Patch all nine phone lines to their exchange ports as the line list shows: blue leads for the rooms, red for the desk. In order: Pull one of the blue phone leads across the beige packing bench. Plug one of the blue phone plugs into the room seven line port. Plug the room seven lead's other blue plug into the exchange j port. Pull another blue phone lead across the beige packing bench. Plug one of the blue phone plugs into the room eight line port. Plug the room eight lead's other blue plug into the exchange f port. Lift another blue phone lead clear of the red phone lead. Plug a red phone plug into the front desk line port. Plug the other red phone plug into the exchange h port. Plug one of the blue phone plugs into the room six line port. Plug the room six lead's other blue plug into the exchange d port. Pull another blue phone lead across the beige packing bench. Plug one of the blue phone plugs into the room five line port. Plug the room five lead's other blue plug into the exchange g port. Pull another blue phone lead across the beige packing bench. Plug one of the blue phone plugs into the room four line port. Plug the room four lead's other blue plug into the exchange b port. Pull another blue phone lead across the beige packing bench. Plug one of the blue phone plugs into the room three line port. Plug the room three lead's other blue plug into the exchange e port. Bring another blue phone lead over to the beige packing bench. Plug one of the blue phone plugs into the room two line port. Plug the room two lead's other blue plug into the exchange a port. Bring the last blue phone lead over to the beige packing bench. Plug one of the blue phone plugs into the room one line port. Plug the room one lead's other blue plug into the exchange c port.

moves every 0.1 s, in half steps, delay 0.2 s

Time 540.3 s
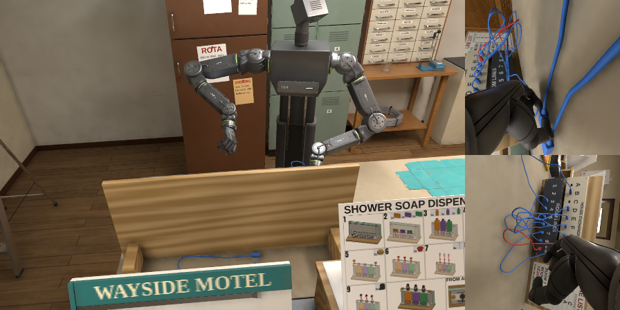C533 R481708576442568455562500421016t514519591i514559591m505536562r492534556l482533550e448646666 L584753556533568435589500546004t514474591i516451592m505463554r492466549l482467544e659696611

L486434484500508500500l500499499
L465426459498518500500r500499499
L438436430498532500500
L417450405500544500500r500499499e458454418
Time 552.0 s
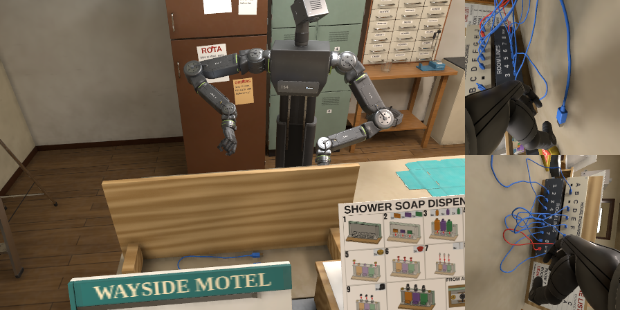C533 R481708576442568455562500421016t514519591i514559591m505536562r492534556l482533550e448646666 L595745551545568443579500562016t514481591i514440591m505464562r492466555l482467550e663691609

L507540495
L504528499500496500500
L504514502
L502506502
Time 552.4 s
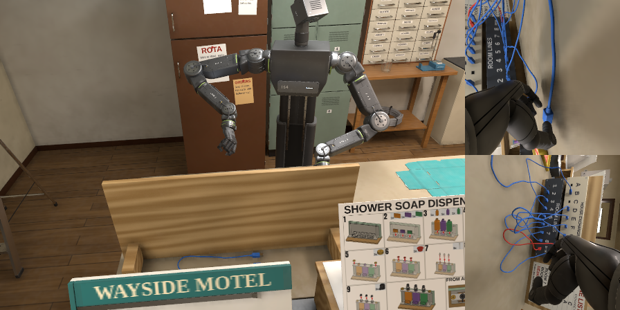C533 R481708576442568455562500421016t514519591i514559591m505536562r492534556l482533550e448646666 L597752550549568445575500566016t514481591i514440591m505464562r492466555l482467550e660694610

hold
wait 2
Lt500495500i500505500
hold
Li500505500
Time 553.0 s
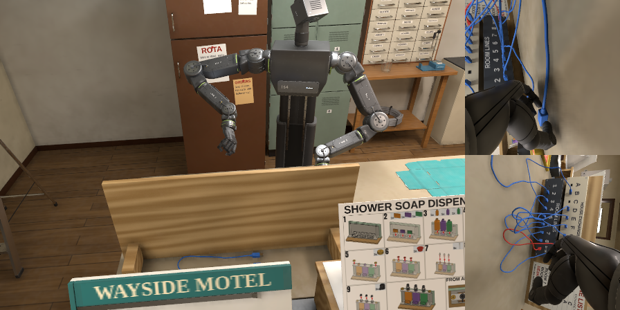C533 R481708576442568455562500421016t514519591i514559591m505536562r492534556l482533550e448646666 L597753550549568445575500566016t514481591i514440591m505464562r492466555l482467550e660694610

Li501505500
Li501505500
Lt501498499i501505500
Lt500497499i500504500
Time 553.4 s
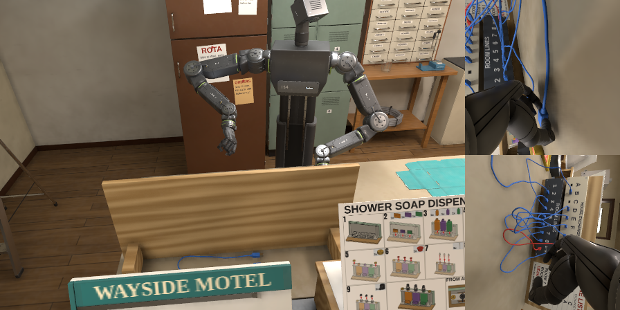C533 R481708576442568455562500421016t514519591i514559591m505536562r492534556l482533550e448646666 L597753550549568445575500566008t514476591i515447592m505464562r492466555l482467550e660694610

Li500501500
Lt501495498i501506497m500500499
Lt502488494i503512492m500500497r500500498l501499498
Li503513492
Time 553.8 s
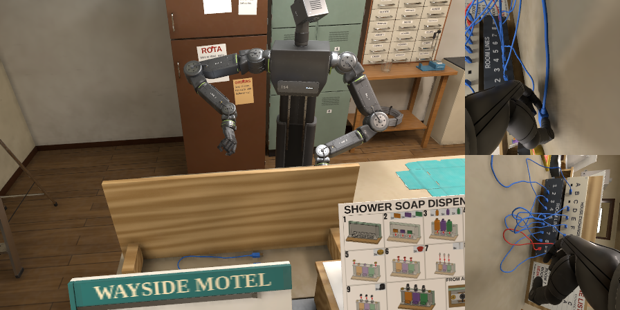C533 R481708576442568455562500421016t514519591i514559591m505536562r492534556l482533550e448646666 L597753550549568445575500566005t514474590i515450592m505464562r492466555l482467550e660694610

Lt501491496i502511495m500500497r500500497
Lt501490496m500500497l500500498
Lr500500498
Li502510494m500500497r500500498l500500498
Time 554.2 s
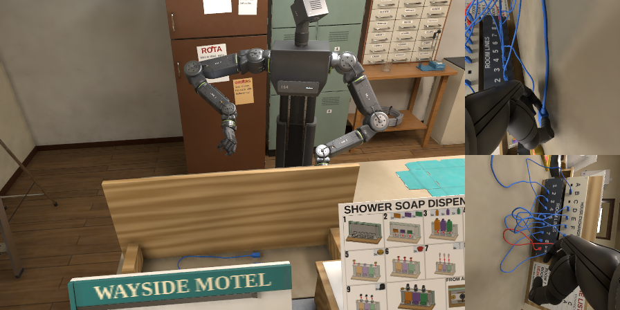C533 R481708576442568455562500421016t514519591i514559591m505536562r492534556l482533550e448646666 L597753550549568445575500566004t515474590i515451592m506464559r492466553l482466548e660694610

Lt501491496i502509495r500500498l500500498
Lm500500497r500500498
Lt501492496i502508495r500500498l500499498
L502494502t500492496i501509495m500500498r500499498
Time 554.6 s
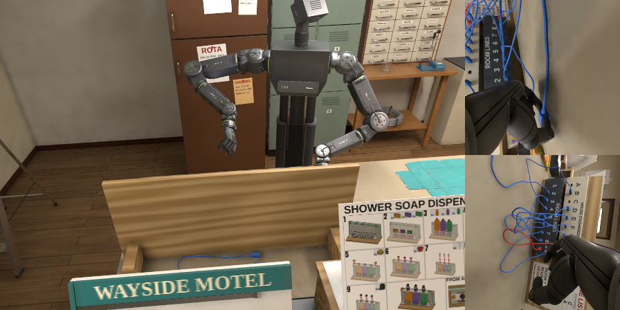C533 R481708576442568455562500421016t514519591i514559591m505536562r492534556l482533550e448646666 L597753550549568445575500566004t515474591i516451592m506464555r492467550l482467545e660694610

L502482502t500493497i501508496m500499498
L500458500l500499499e512484485
L499426496500502500500r499499499
L492396487498508500500
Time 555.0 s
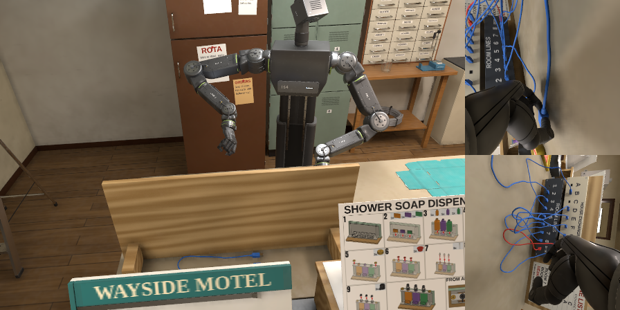C533 R481708576442568455562500421016t514519591i514559591m505536562r492534556l482533550e448646666 L597750550548568445575500566005t514474590i515451592m506463553r492466548l482465544e661693609

L483372476500516500500t501491496i502509494
L472360464500524500500t501489495i502510493r500499499
L462358451500534500500t501488494i502512492e513438443
L451362439500540500500t501486493i502513491e506430436
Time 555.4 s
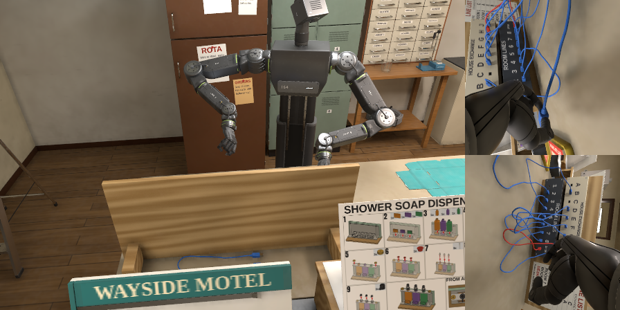C533 R481708576442568455562500421016t514519591i514559591m505536562r492534556l482533550e448646666 L594731546544568442580500560005t514474590i516451592m506463553r491465547l482465543e665686604

L446368431500546500500t502484492i503515490e498424433
L439376422500550500500t503480488i503519486e492422434
L436388415500556502500t503479487i504520485
L439420410500554502500t503477487i505521485
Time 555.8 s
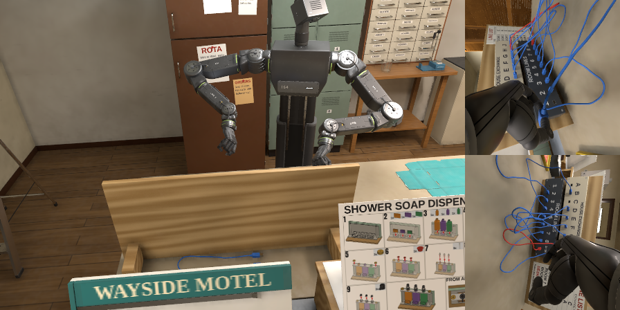C533 R481708576442568455562500421016t514519591i514559591m505536562r492534556l482533550e448646666 L584708534528568432593499537005t514474590i515451592m506463553r492464547l482465543e665674593

L448470405500548502500
L463510407499534504500
L483532415
L496532433498508502500t505478486i505521483
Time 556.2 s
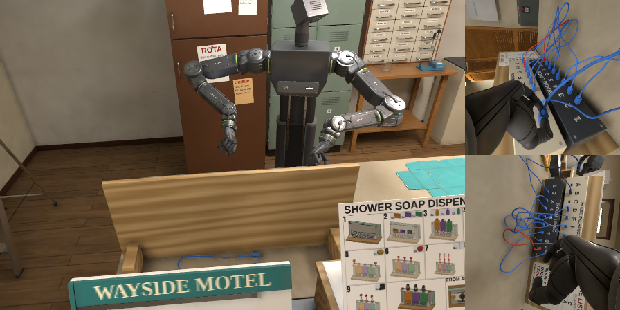C533 R481708576442568455562500421016t514519591i514559591m505536562r492534556l482533550e448646666 L574700518508568427600499509004t513474591i515451593m506463553r492464547l482465543e660665584

L502524454
L504516472
hold
Lt503481489i504518486
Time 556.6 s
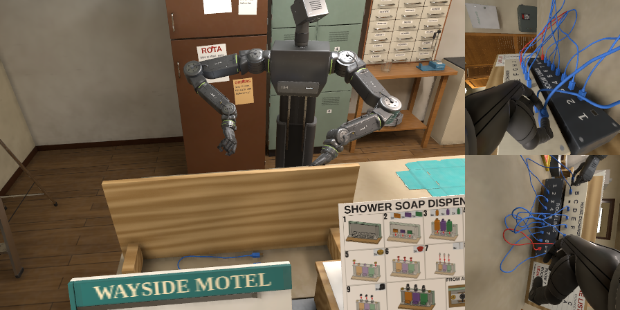C533 R481708576442568455562500421016t514519591i514559591m505536562r492534556l482533550e448646666 L573704508505568427600500506004t514474591i515451593m506463553r492464547l482465543e655664582

Lt502486493i503514491m500499499r500499499l500500499
Lt501489495i502512493
hold
hold
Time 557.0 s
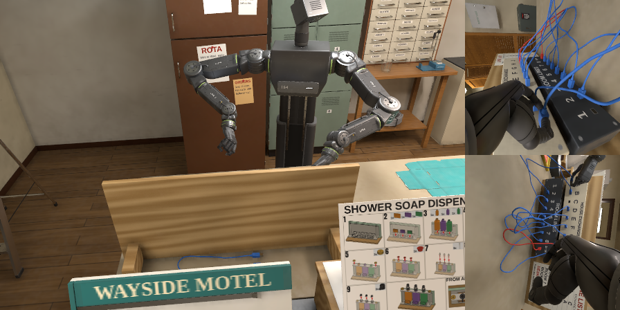C533 R481708576442568455562500421016t514519591i514559591m505536562r492534556l482533550e448646666 L573705507505568427600500506005t514474591i516451593m506462552r492464546l481465542e655664582

hold
hold
Lt503488494i497511492m500501501r500500501l500500501
hold
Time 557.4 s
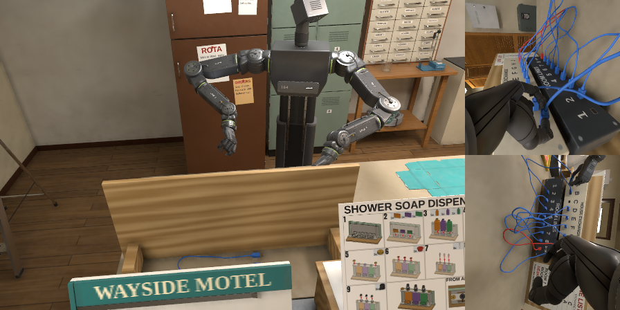C533 R481708576442568455562500421016t514519591i514559591m505536562r492534556l482533550e448646666 L573705507505568427600500506005t513474591i520452593m506462552r492463546l481465542e655664582

L502498502501498506500
L504496501502492516500
L504496501503488525500
L504496501502484531500
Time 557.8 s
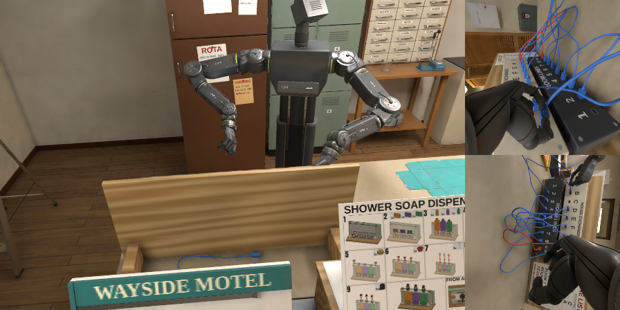C533 R481708576442568455562500421016t514519591i514559591m505536562r492534556l482533550e448646666 L573705507503568427600503507004t514474591i519452592m506463553r492464547l481465543e655665582

L504496501501486526500t504488494
hold
L502498502499496508500
Lt503488495
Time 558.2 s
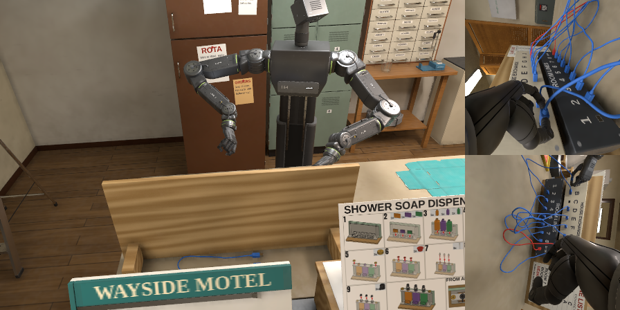C533 R481708576442568455562500421016t514519591i514559591m505536562r492534556l482533550e448646666 L573704507499569428597518515004t515474591i519452592m506463553r492464547l481465543e656670585

hold
hold
L500498500500502500500
L498500498498506498500
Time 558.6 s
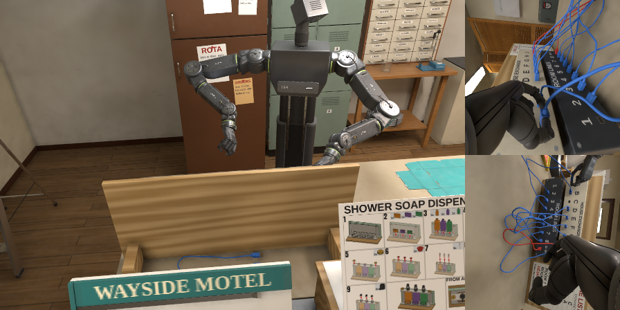C533 R481708576442568455562500421016t514519591i514559591m505536562r492534556l482533550e448646666 L573704507498569428597519516004t515474591i519452592m506463553r492464547l481465543e656671586

L499498494
L501498494
L503498494500502500500
L503498494
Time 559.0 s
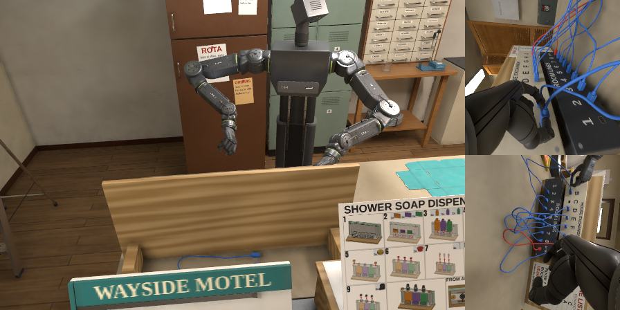C533 R481708576442568455562500421016t514519591i514559591m505536562r492534556l482533550e448646666 L573704506497569427597518513004t515474591i519452592m506463553r492464547l481465543e656669584

L503498494
L503498494t504488495
L501498494
L501500492t504487494i499513491
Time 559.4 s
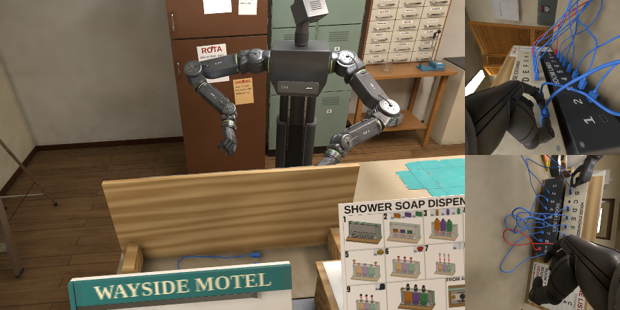C533 R481708576442568455562500421016t514519591i514559591m505536562r492534556l482533550e448646666 L573704505497569428597518513005t516474591i519452592m506463553r492464547l481465543e656668584

L503500490t503484492i499514489
L503500488t503482491i501516488
L502500500t502480489i503518487
Lt502478488i504519486
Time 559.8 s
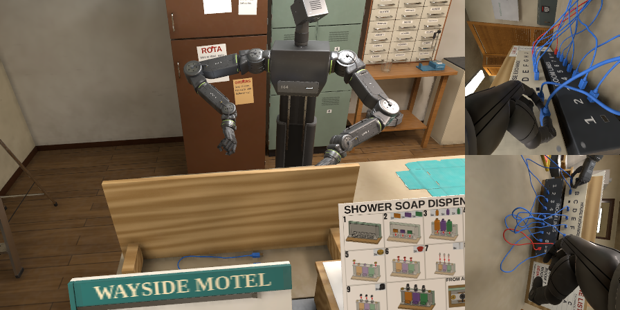C533 R481708576442568455562500421016t514519591i514559591m505536562r492534556l482533550e448646666 L572704504497569428598518513005t518475591i516451592m506463553r492464547l481465543e655668583

L504500501
Lt500479488
hold
L506500501
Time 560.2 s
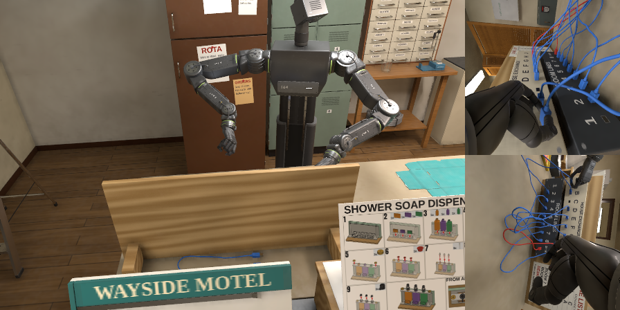C533 R481708576442568455562500421016t514519591i514559591m505536562r492534556l482533550e448646666 L572704504497569427598518512004t520474591i515451592m506463553r492464547l481465543e655668583

Lt499478487i505520485
L505500505t499477486i505520484
L505500509
L504500513
L502498516t498480488i504518486
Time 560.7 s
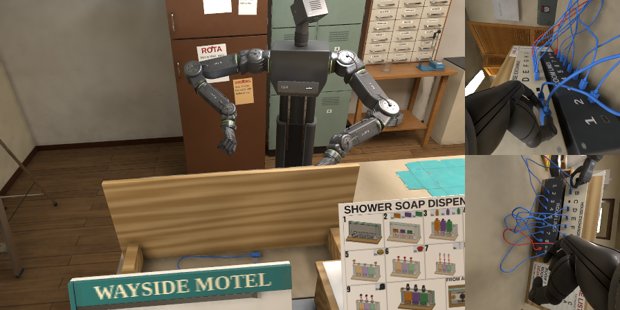C533 R481708576442568455562500421016t514519591i514559591m505536562r492534556l482533550e448646666 L572704505497569427598518513004t520474591i515451592m506463553r492464547l481465543e655668584

L502498514t497485492i503515490m500499499r500500499l500500499
Lt496489495i502511493
hold
Ll501500500
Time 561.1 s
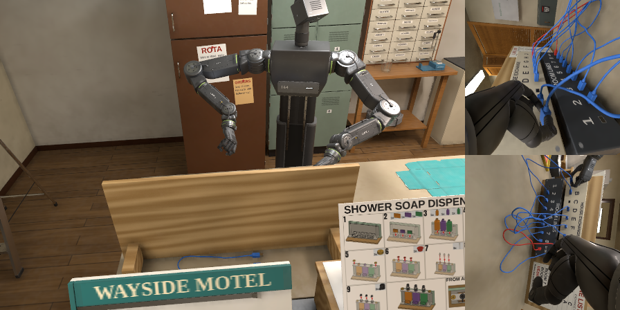C533 R481708576442568455562500421016t514519591i514559591m505536562r492534556l482533550e448646666 L573704507497569427598518513005t519474591i516451592m506462552r492464547l481465543e656669585

Lt500489494i497512492m500500501
hold
Lt503488494
hold
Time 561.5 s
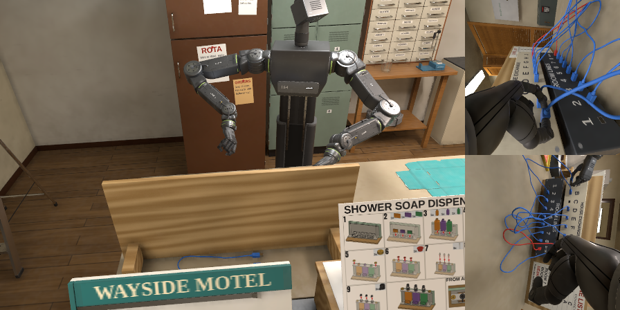C533 R481708576442568455562500421016t514519591i514559591m505536562r492534556l482533550e448646666 L573704507497569428597518513005t514474591i520452592m506462552r492464546l482465542e656669585

hold
hold
L500498500502500500500
L500498498506502501500
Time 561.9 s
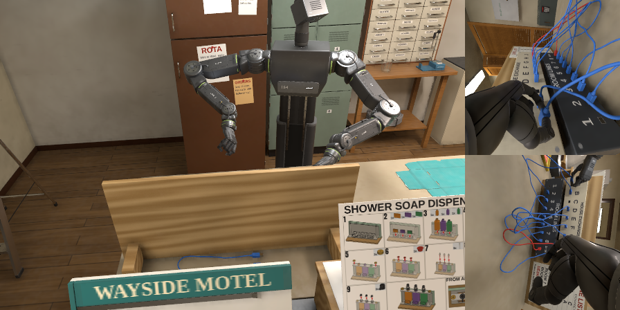C533 R481708576442568455562500421016t514519591i514559591m505536562r492534556l482533550e448646666 L573704507497569428597518513005t515474591i518452592m506462553r492464546l482465542e656669585

L501498496512502500500
L501498496514502500500
L503498494514500500500
L502498496
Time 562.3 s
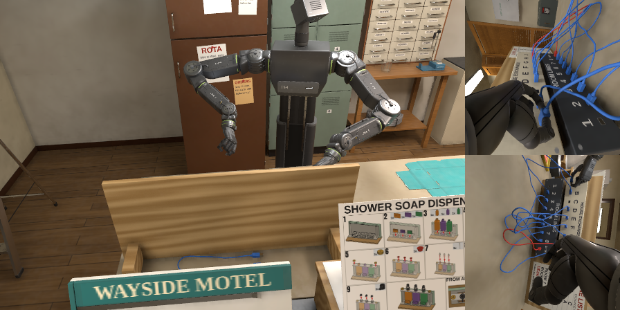C533 R481708576442568455562500421016t514519591i514559591m505536562r492534556l482533550e448646666 L572705506496572431598518513005t516474591i518452592m506462553r492464546l482465542e656666583

L503498494
L503498494
L501498494
L503498494
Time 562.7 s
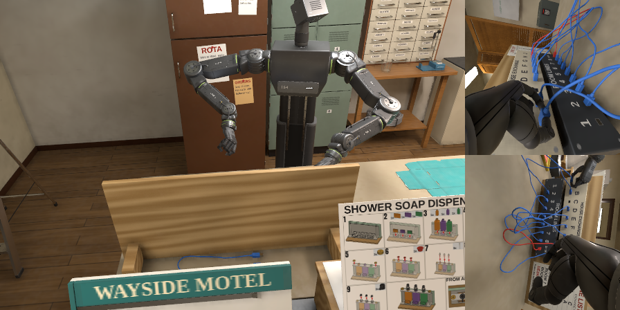C533 R481708576442568455562500421016t514519591i514559591m505536562r492534556l482533550e448646666 L573705505496575434598517514005t516474591i518452592m506462553r492464546l482465542e655664582

L503498492t502487494r500500501
L503498490t502485493i501514490
L503498488t501483491i501516488
L502500500t501480489i502518486
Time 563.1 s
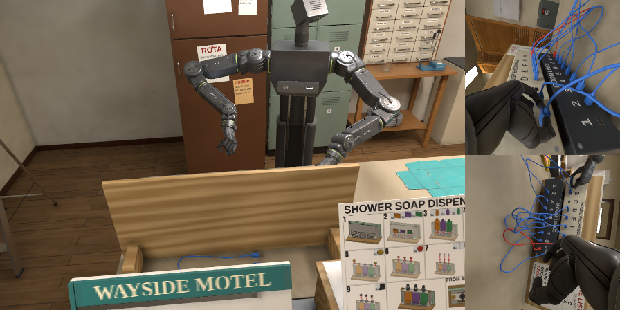C533 R481708576442568455562500421016t514519591i514559591m505536562r492534556l482533550e448646666 L573705504496575434598517514005t517474591i518452592m506462553r492464547l482465542e654664581

Lt501479488i504519485
hold
hold
hold
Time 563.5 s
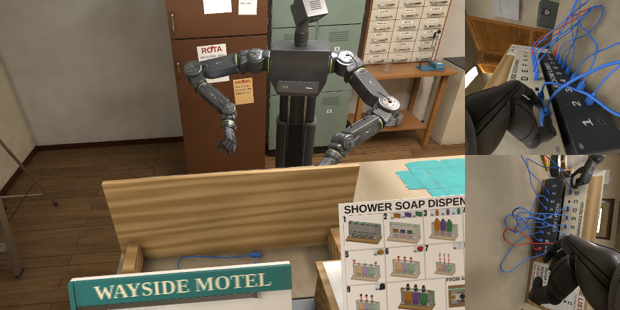C533 R481708576442568455562500421016t514519591i514559591m505536562r492534556l482533550e448646666 L572705504496575434598517514005t518474591i516451592m506462553r492464547l482465542e654664581

hold
L503498504t500478487i505520484
L505498509t500477486
L504500513
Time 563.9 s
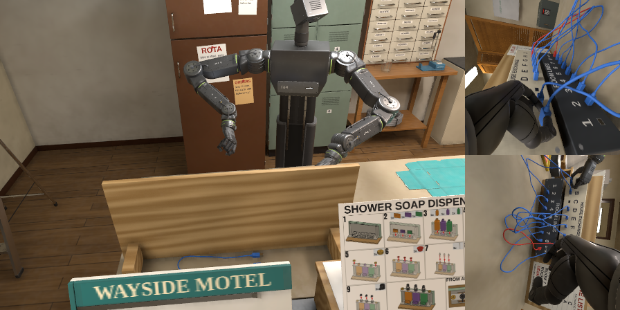C533 R481708576442568455562500421016t514519591i514559591m505536562r492534556l482533550e448646666 L572705504496575434598517513005t518474591i515451592m506462553r492464547l482465542e654664581

L502498512t499481490i504517487r500500499
L501498510t498486493i503514491m500500499
Lt497489495i502511493
hold
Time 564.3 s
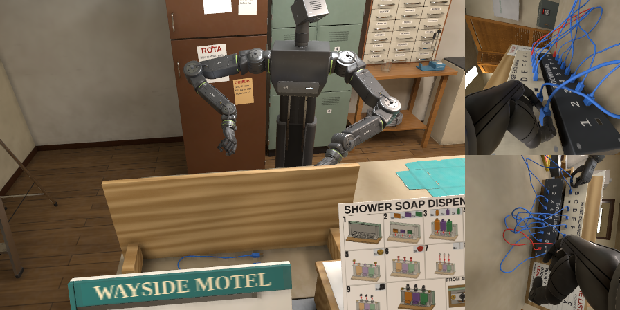C533 R481708575442568455562500421016t514519591i514559591m505536562r492534556l482533550e448646666 L573704506496575434598517514005t518474591i515451592m506462553r492464547l482465542e655665582

hold
hold
hold
Lt503488494m500500501
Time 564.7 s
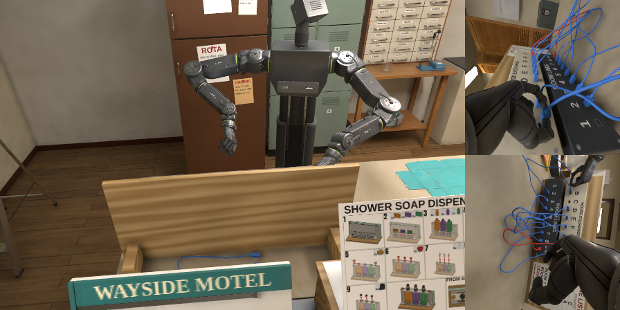C533 R481708576442568455562500421016t514519591i514559591m505536562r492534556l482533550e448646666 L572705506496575434598517514005t514474592i522453592m506462552r492464546l482465542e656665582

hold
L502498502500498502500t504488494i495511492
L504498502499494506500
L504498502499490510500
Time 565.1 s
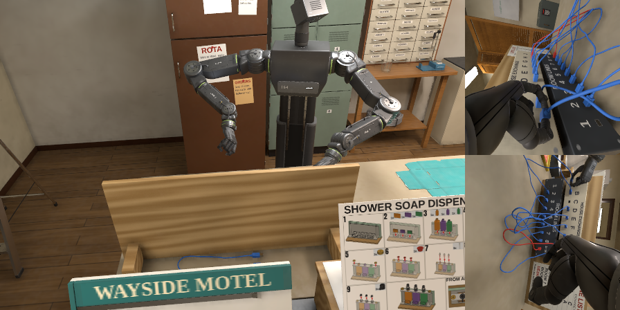C533 R481708576442568455562500421016t514519591i514559591m505536562r492534556l482533550e448646666 L572705506496575434598517514005t514474592i522453592m506462552r492464546l482465542e656665582

L504498501501490510500
L502498500501490510500
L502496500501488510500
L502498500499490508500
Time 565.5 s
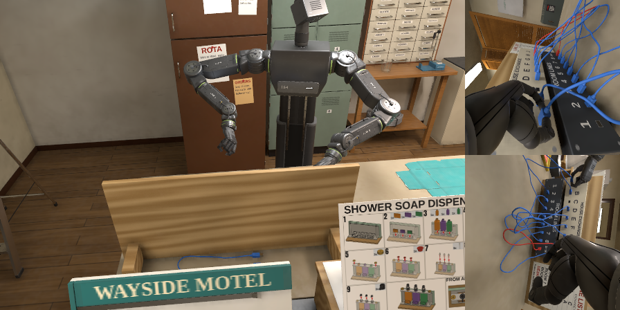C533 R481708576442568455562500421016t514519591i514559591m505536562r492534556l482533550e448646666 L573704506496575434596522519005t516474591i518452592m506462553r492464546l482465542e656668584

L502498496
L503498494
L503498494
L503498494t503488494
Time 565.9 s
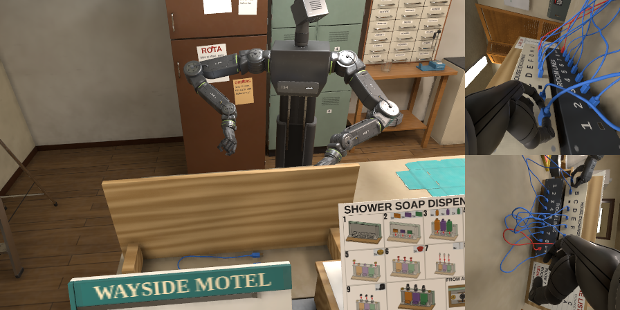C533 R481708576442568455562500421016t514519591i514559591m505536562r492534556l482533550e448646666 L573704505496575434594526523005t516474591i518452592m506462553r492464546l482465542e655670585

L503498492t502486493i500514491r499500500
L503498490t502483491i501515489
L503500488t501481490i501517488
L504500501t500479488i503518486
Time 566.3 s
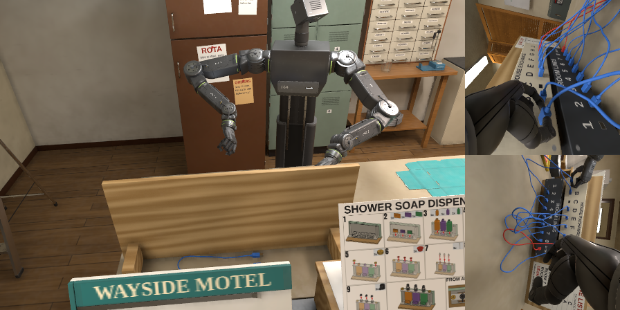C533 R481708576442568455562500421016t514519591i514559591m505536562r492534556l482533550e448646666 L573704505496575434594526523005t518474591i517452592m506462553r491464546l482465542e655670584

Li504518487
hold
hold
hold
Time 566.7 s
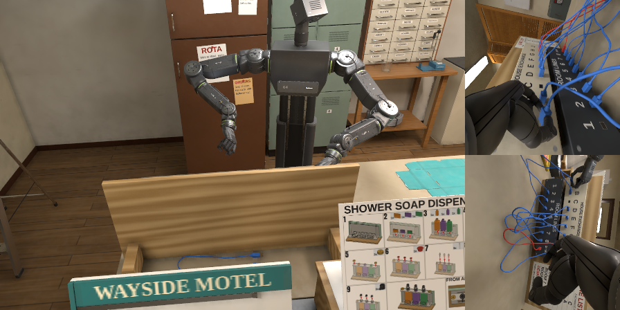C533 R481708575442568455562500421016t514519591i514559591m505536562r492534556l482533550e448646666 L573704504496575434594526523005t519474591i515452592m506462553r491464546l482465542e655670584

hold
Lt499482491i504516489
Lt498487494i503512492m500500499
L501498506t497489495i502511493
L503498510
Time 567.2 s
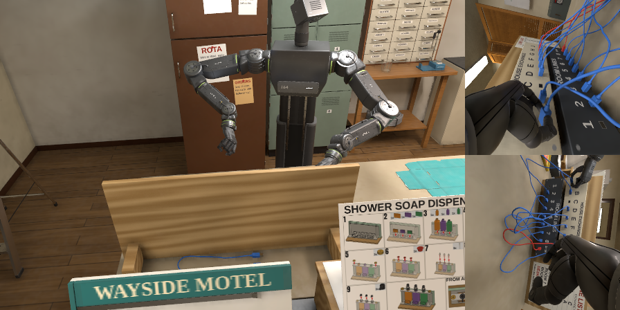C533 R481708576442568455562500421016t514519591i514559591m505536562r492534556l482533550e448646666 L573704505496575434594526523005t519474591i515452592m506462553r491464546l482465542e655670585

L502500512
L500498512
L501498508
L501498506
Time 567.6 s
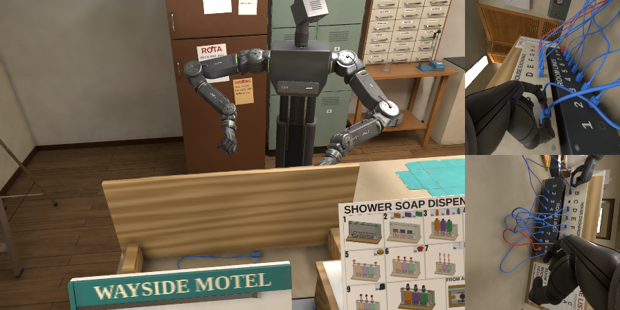C533 R481708575442568455562500421016t514519591i514559591m505536562r492534556l482533550e448646666 L573704506496575434594526523005t514475591i523453592m506462552r491464546l482465542e656671585

Lt503488494i495511492m500501501
hold
hold
Lt503488495i500511493
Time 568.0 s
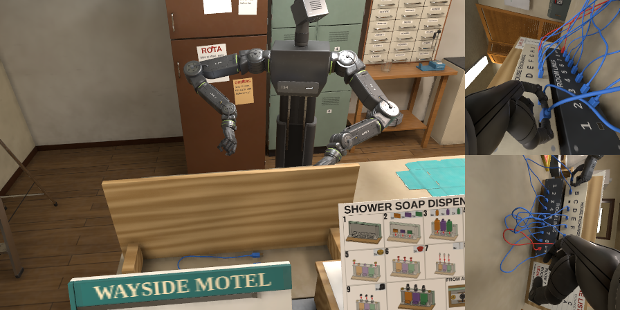C533 R481708576442568455562500421016t514519591i514559591m505536562r492534556l482533550e448646666 L573704506496575434594526523005t514474591i520452592m506462552r491464547l482465542e656671585

hold
hold
Li502510494
hold
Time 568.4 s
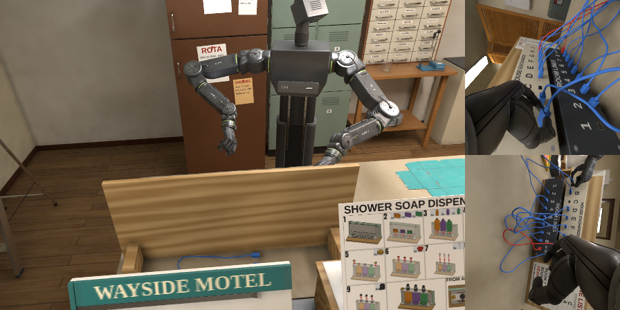C533 R481708576442568455562500421016t514519591i514559591m505536562r492534556l482533550e448646666 L573704507496575434594526523005t517475591i515452592m506463553r491464547l482465542e656671585

L500500502500502500500
L500500502501506496500
L500500500501512494500t500488494
L500500500501514490500
L500502498503514490500
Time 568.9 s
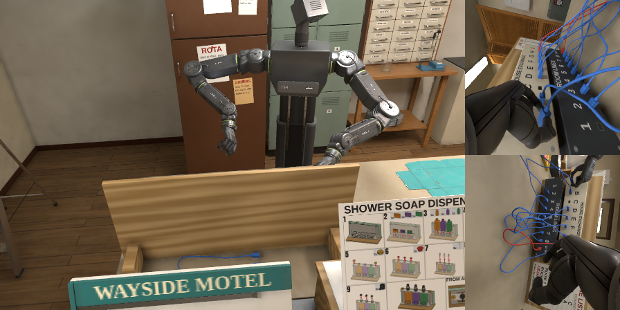C533 R481708576442568455562500421016t514519591i514559591m505536562r492534556l482533550e448646666 L573705507495575434595525521005t517474591i515452592m506463553r491464546l482465542e656669584

L500500500503514490500
L500500500503516490500t499488494i502511493
L500500500501516490500i502511494
L498500500501514490500
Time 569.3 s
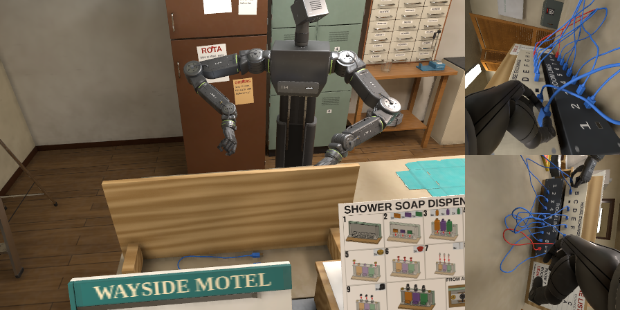C533 R481708576442568455562500421016t514519591i514559591m505536562r492534556l482533550e448646666 L572705506494576435597519514005t517474591i515452592m506463553r491464546l482465542e656664582

L500500498i497511492
L501498496t503488494
L503498494
L503498494i499511493
